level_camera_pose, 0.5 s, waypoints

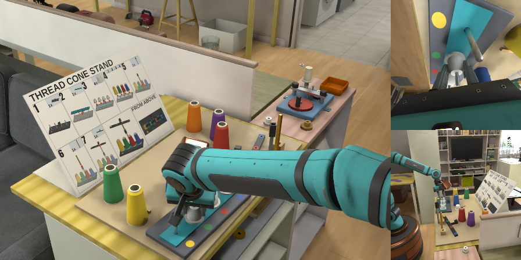R 0 759 829, 7 91 42, -98 0 18, 35. Camera 820, 0 53 85, 100 0 0
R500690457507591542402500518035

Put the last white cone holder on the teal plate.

R500688457507591541402500518052
